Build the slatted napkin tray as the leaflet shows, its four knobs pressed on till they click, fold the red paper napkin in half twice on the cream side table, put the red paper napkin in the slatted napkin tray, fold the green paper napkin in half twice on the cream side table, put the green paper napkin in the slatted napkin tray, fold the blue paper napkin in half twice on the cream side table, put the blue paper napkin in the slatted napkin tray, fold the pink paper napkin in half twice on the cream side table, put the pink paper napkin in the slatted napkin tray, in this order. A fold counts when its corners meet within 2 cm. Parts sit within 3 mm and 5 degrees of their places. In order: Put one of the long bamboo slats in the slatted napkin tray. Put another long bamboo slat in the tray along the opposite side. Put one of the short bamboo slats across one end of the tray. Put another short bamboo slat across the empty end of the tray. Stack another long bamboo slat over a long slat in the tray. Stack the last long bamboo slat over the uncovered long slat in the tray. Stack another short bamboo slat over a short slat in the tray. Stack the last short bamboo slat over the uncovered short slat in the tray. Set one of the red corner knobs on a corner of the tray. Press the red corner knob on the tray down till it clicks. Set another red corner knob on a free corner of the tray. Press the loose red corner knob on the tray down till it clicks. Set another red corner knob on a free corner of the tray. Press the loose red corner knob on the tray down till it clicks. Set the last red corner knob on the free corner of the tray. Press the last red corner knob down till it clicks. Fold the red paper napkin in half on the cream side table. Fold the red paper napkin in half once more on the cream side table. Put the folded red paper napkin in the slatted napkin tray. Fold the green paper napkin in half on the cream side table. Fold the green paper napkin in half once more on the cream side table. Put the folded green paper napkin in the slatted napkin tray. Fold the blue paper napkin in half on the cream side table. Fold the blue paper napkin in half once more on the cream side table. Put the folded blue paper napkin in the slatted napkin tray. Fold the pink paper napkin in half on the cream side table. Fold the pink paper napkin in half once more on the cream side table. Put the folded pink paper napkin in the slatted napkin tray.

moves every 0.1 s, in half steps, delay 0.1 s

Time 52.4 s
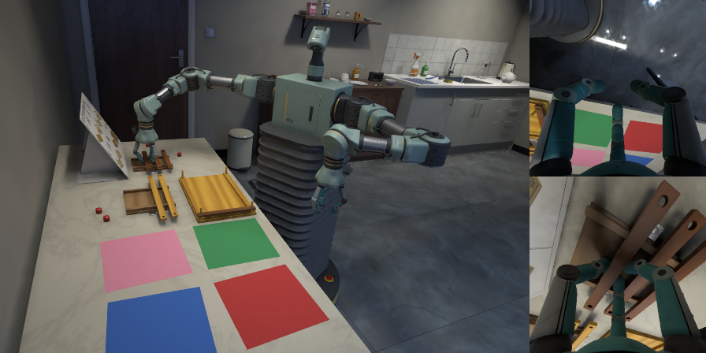C525 R382667623500600500591500540021t500478647i514510645m486510645e421583676 L562644507500600500593500463042t500529647i525485647m475486647e632585503

Rt500505498i499497500m501497499
Ri501498500m500498499
Rt500504499m499498500
Rt500503499i502498500m499498500
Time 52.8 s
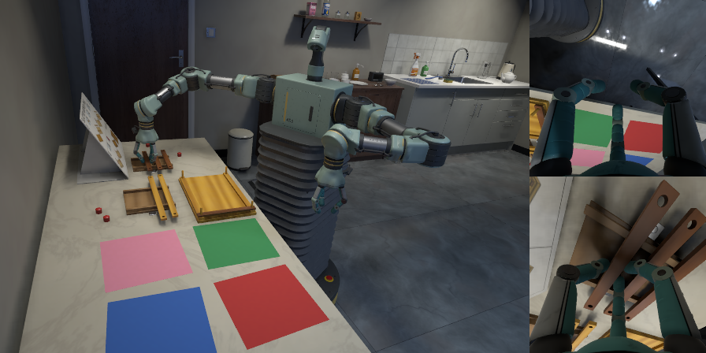C525 R382667623500600500591500540023t500478647i515511645m485511646e421583676 L562644507500600500593500463042t500529647i525485647m475486647e632585503

hold
Rt500503499i502499500m499498500
R503488500m498499500
R503466500
R508440499500504500500i500498500m500498500
R522418494500514500500t500505498i498497499m502497499
R547416483500530500500m503496499
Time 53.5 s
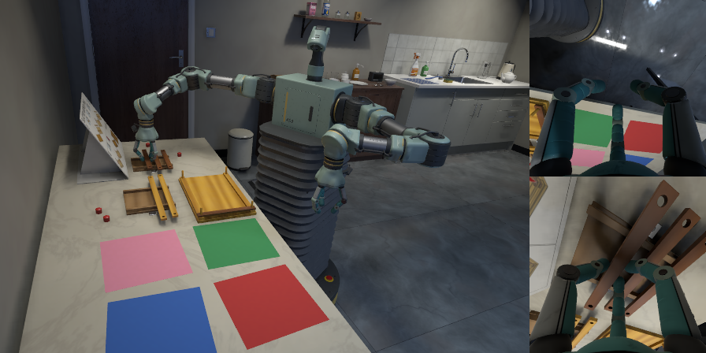C525 R383659622500600500592500539024t500478647i515511645m485511646e422581678 L562644507500600500593500463042t500529647i525485647m475486647e632585503

R581440471500552500500m502497499
R610468459500570500500m501497499
R626488454501582498500t500504499i500498500
R630496452500586500500m500498500e496482482
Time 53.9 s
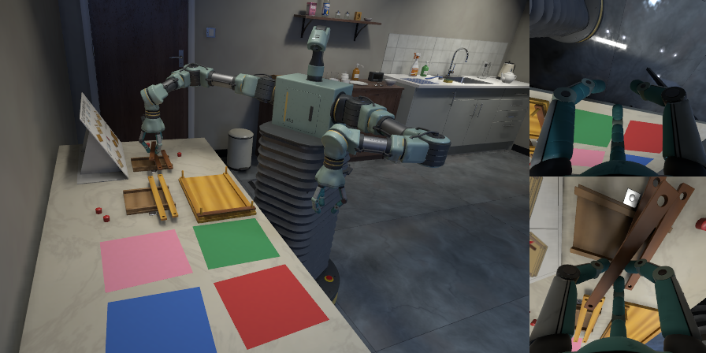C525 R395652617499600500599501512023t500478647i515511645m486511646e423578681 L562644507500600500593500463042t500529647i525485647m475486647e632585503

R631496450498588499500
R631498450498588499500t500503499i501498500m499498500
R633496451500588497500i501499500m499498500
R633498451500586497500t500502499i502499500m498499500
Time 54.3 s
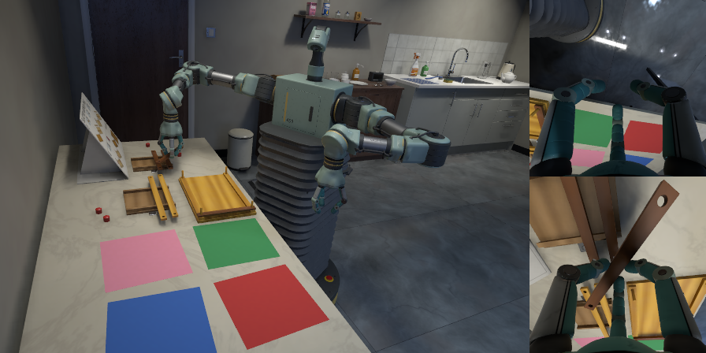C525 R416652609499600500593501464024t500478647i516511646m485511646e422575676 L562644507500600500593500463042t500529647i525485647m475486647e632585503

R633498451501586498500
R630498452500586500500e485480412
R626498454500584500500i500498500m500498500
R610504459498574499500t500504499i498497500m502497499
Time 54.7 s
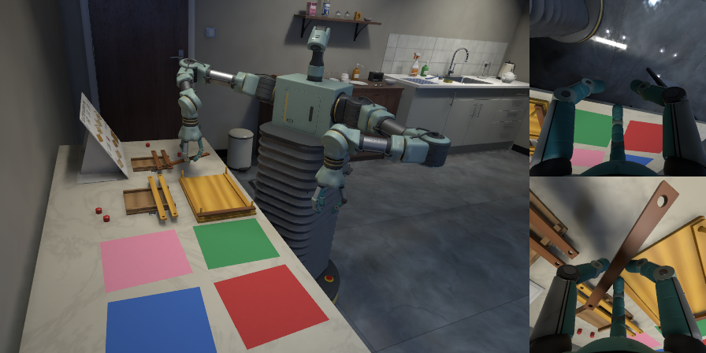C525 R440652600499600500561501421025t500478647i517511646m484511646e419571663 L562644507500600500593500463042t500529647i525485647m475486647e632585503

R579516471498554499500t500505498i497497499
R543524485498532499500i498497499
R520520497t500504499i500498499m501498499
R507510500t500503499m500498499
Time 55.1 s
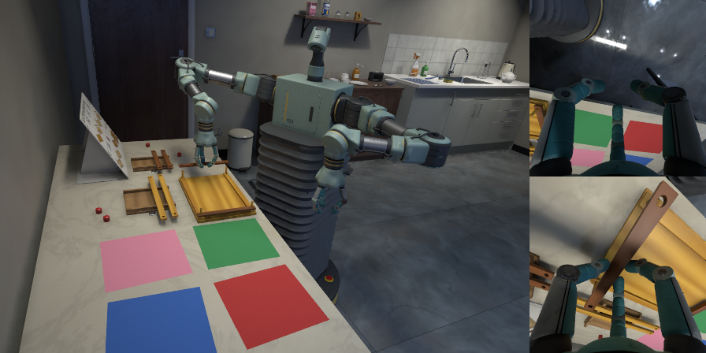C525 R450655596499600500541500409024t500478647i516511646m485511646e419571653 L562644506500600500593500463042t500529647i525485647m475486647e632585503

Rt500502499i501499500m499499500
hold
Rt500503499m500498500
Rt500504499i498497499m502497499
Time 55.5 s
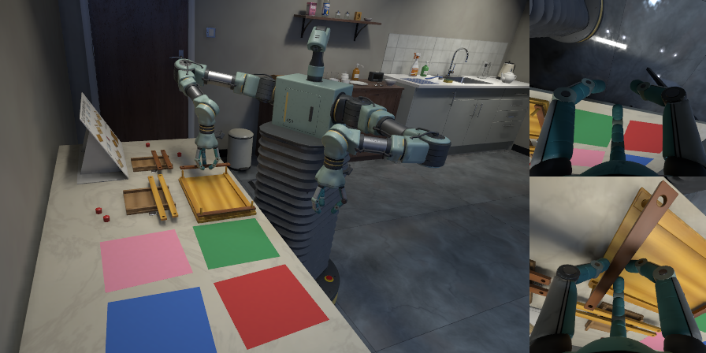C525 R451656596500600500540500408025t500478647i516511646m484511646e419571653 L562644507500600500593500463042t500529647i525485647m475486647e632585503

Rt500505499
R499498504
R498498503t500504498i500498499m500498499
Rt500503499i500499500m500498500
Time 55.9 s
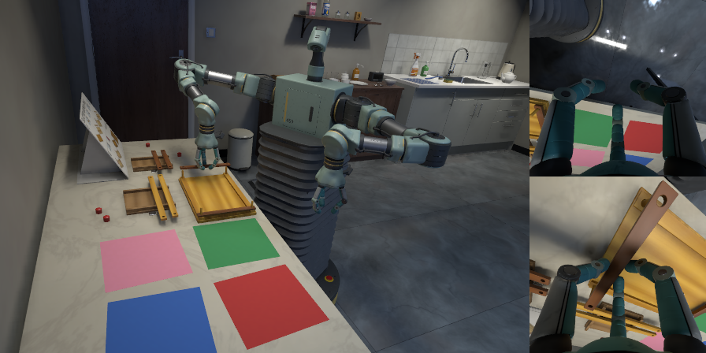C525 R451656596500600500540500408024t500478647i516511646m485511646e419571653 L562644507500600500593500463042t500529647i525485647m475486647e632585503

Rt500502499i501499500m499499500
hold
hold
R499504504501500498500i501499500
R500510507
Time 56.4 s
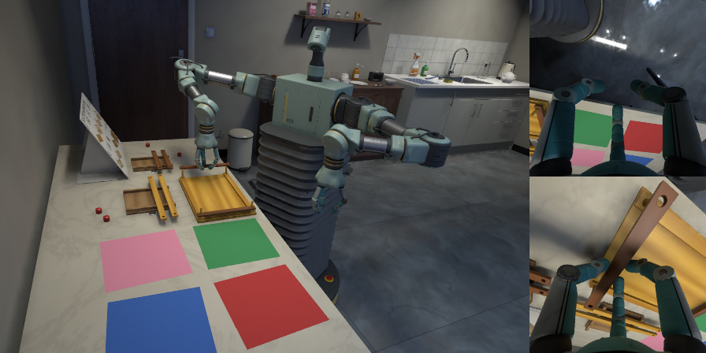C525 R450656596500600500540500408025t500478647i516511646m484511646e419571653 L562644507500600500593500463042t500529647i525485647m475486647e632585503

R500516507
R501520506i500498500
R500526503
R502532501m500498500
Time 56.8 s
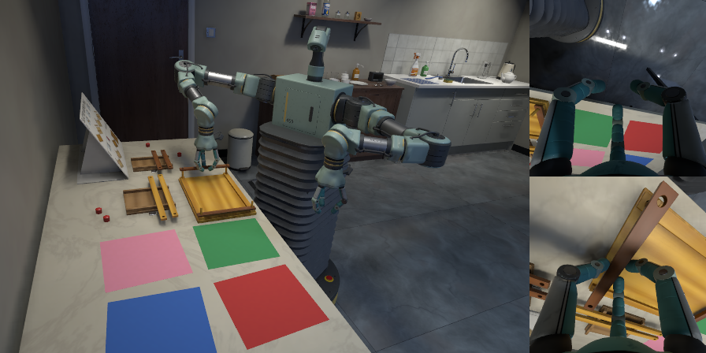C525 R450659596501600500540500408025t500478647i517511646m484511646e418574653 L562644507500600500593500463042t500529647i525485647m475486647e632585503

R502538501
R500536500
R502526501i501499500m499499500
R502512501
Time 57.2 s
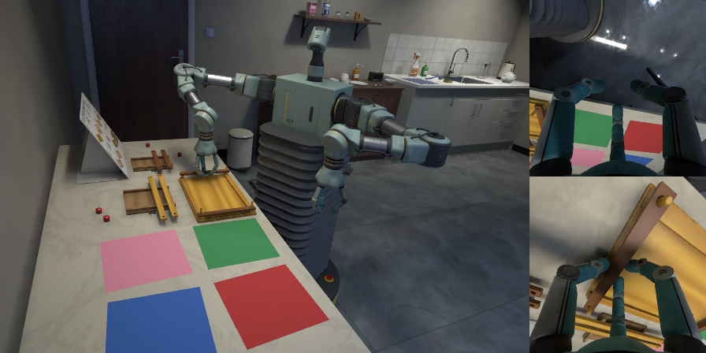C525 R450665596501600501540500408025t500478647i516511646m484511646e418577652 L562644507500600500593500463042t500529647i525485647m475486647e632585503

Rt500502499
hold
Ri501499500
Rt500503499i500499499m500498499
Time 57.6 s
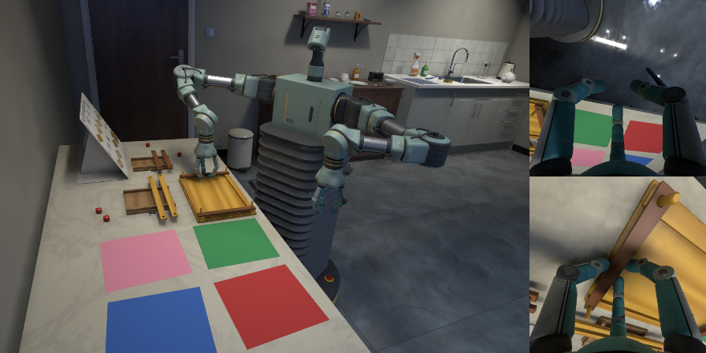C525 R450666596501600500540500408026t500478647i517511646m484511646e418578652 L562644507500600500593500463042t500529647i525485647m475486647e632585503

Rt500501500i500499500m500499500
R500500503t500500501i500500501m500500501
R500488503t500498500i502501500m498501500
R502466501t500497499i503502500m497502500
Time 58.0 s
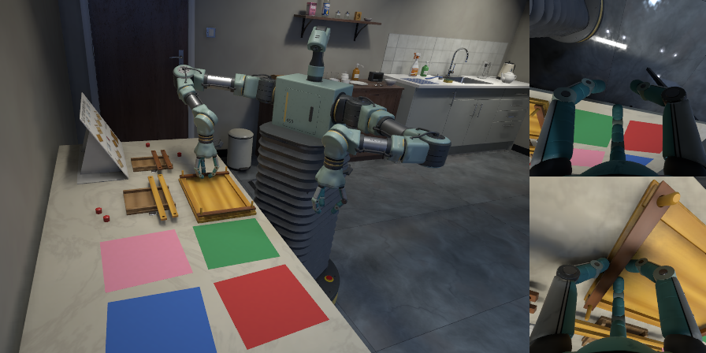C525 R450666596501600500540500408027t500477648i517511646m484511647e418578652 L562644507500600500593500463042t500529647i525485647m475486647e632585503

R496438495500494500500t500496499i504502500m496502500
R489416482500482500500t500495500i506503500m494503500
R473422460500464500500i505502500m494502500
R454446434500442500500t500498500i504501500
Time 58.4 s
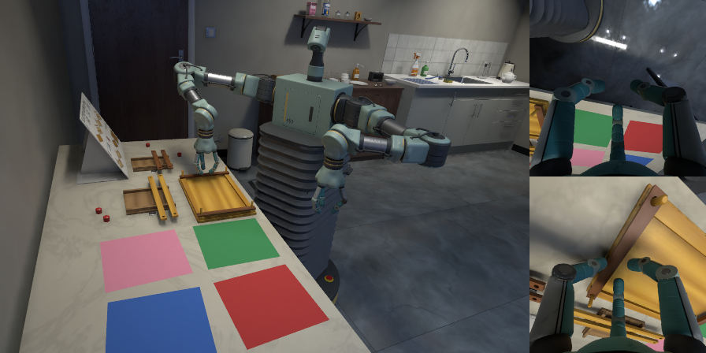C525 R449657595501600500544500410037t500472647i522514646m479514646e419571653 L562644507500600500593500463042t500529647i525485647m475486647e632585503

R441474414500424500500
R434492404500416500500
R434498401498412499500
R433498403497412500500
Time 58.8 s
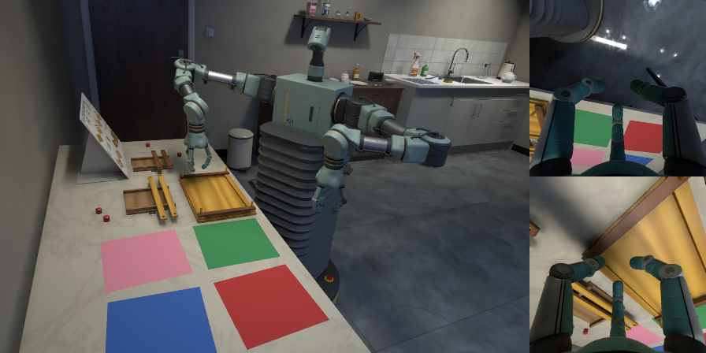C525 R439652581501600501576500435042t500471647i525515646m476515646e419572643 L562644506500600500593500463042t500529647i525485647m475486647e632585503

R433498403497412500500
R433498403499412502500
R433498403499412502500
R433498403499410502500
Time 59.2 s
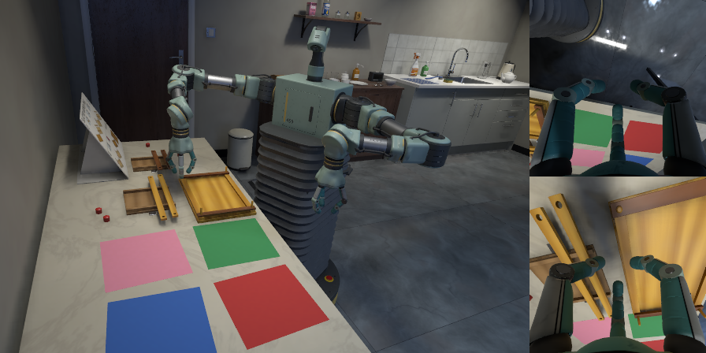C525 R428652564501600501598499480042t500471647i525515646m475515646e420576630 L562644507500600500593500463042t500529647i525485647m475486647e632585503

R435500407499414502500
R438508412499420502500
R452520430499436502500
R469536457497458500500e523536442
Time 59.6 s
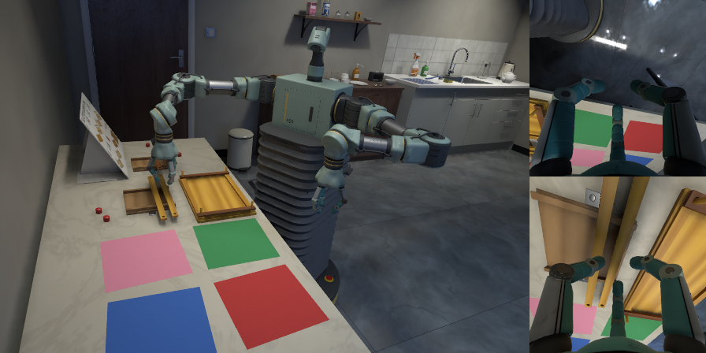C525 R417653549501600501596499527042t500471647i525514646m475515646e425583616 L562644506500600500593500463042t500529647i525485647m475486647e632585503

R486538482e514528468
Re506516485
R499508502498498503500
hold
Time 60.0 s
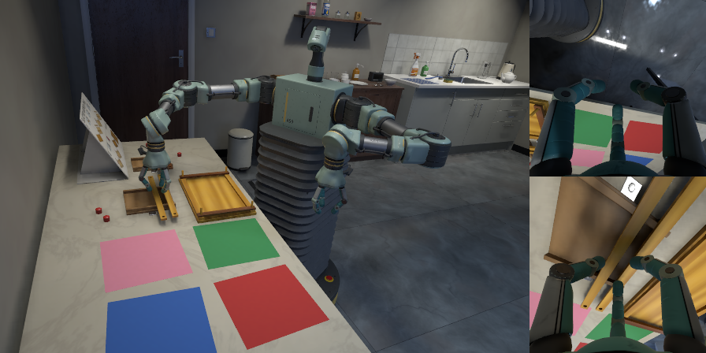C525 R414659545501600501592499540042t500471647i525514646m475515646e426586613 L562644506500600500593500463042t500529647i525485647m475486647e633585503

hold
hold
R500514503
R499528502
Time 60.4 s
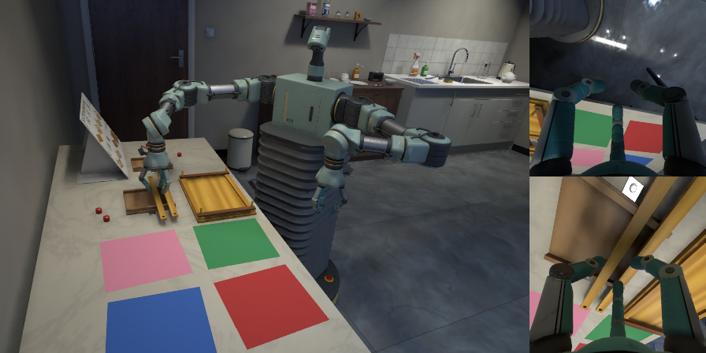C525 R414659545500600500592500540042t500471647i525514646m475515646e426586613 L562644507500600500593500463042t500529647i525485647m475486647e633585503

R499540502
R502538501t500505500i497498500m503498500
R502528501i496498500
R500516503t500506500i496498500m503498500
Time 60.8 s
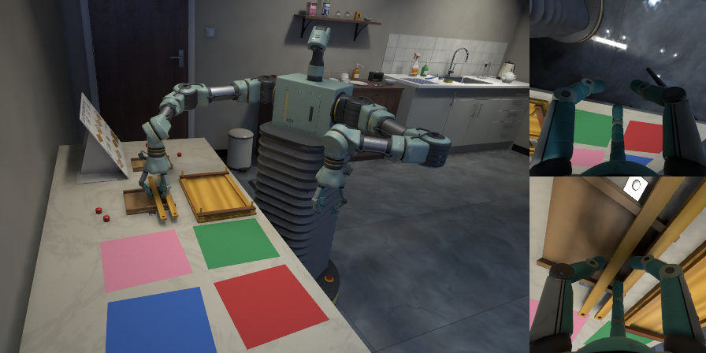C525 R414665544500600500592500540038t500473647i523514646m477514646e427590612 L562644507500600500593500463042t500529647i525485647m475486647e633585503

R500504503t500505500i496498500m504498500
Ri497498500m504498500
Rt500503499i497498499m503498499
Rt500506497i494496497m506496497
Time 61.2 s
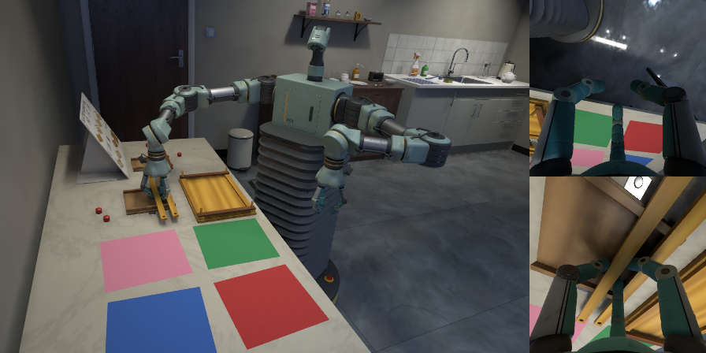C525 R414667544500600500592500540029t500478647i520512647m480512646e427591612 L562644507500600500593500463042t500529647i525485647m475486647e633585503

Rt500509496i490494495m508494495
Ri492494496m507494496
Rt500509496i494494497
Rt500509497i495494498m506495498
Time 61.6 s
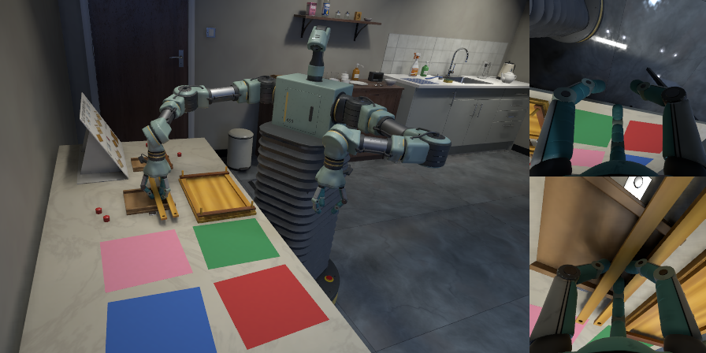C525 R414667544500600500592500540022t500479646i514511644m485511644e427591612 L562644507500600500593500463042t500529647i525485647m475486647e633585503

R500486503m505495498
R500464503
R509438504
R526416509t500507497i498496498m502496499
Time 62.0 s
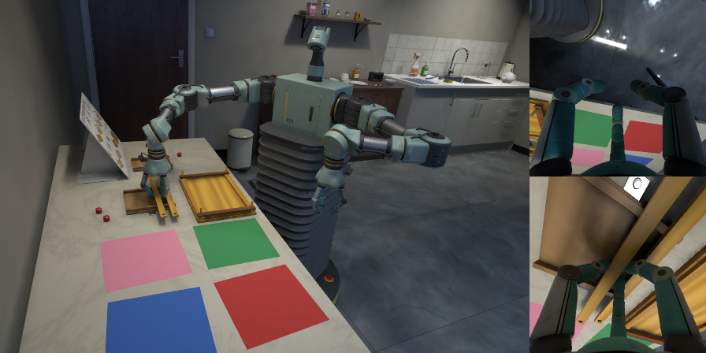C525 R414663545500600500592500540021t500479647i514511645m486511644e426588613 L562644506500600500593500463042t500529647i525485647m475486647e633585503

R561420518t500505498i499497499m500497500
R603444532t500504498i501498499m499498500
R633472541501500498500i501498500m499498500e492462521
R646492545i501498500m499498500
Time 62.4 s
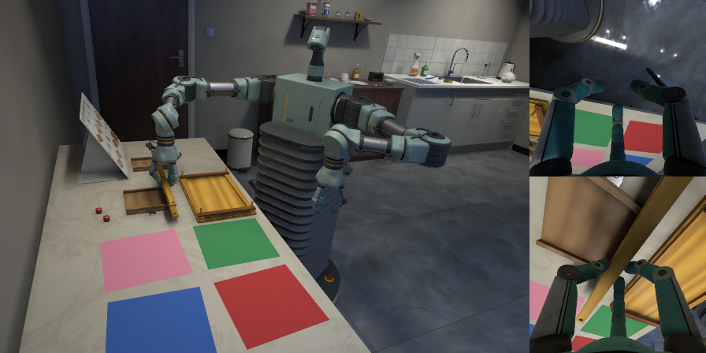C525 R428653548499600500592501540023t500479647i514511645m485511645e424580618 L562644507500600500593500463042t500529647i525485647m475486647e633585503

R623506539501502498500t500505498i499497499m501497499
R585520526t500506497i497496498m502496498
R545526513i497495498m503496498
Rt500508497i496495498m504495498
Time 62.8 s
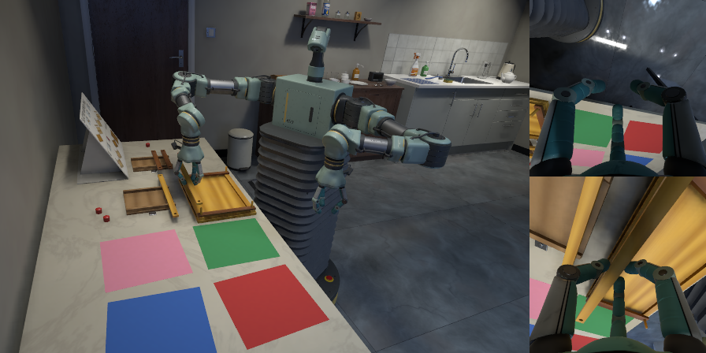C525 R445656553499600500592500539022t500479646i514511644m486511644e424579618 L562644506500600500593500463042t500529647i525485647m475486647e632585503

Rt500509497i495494498m505495498
R500500503t500510497
hold
Rt500508497i497495498m502496498
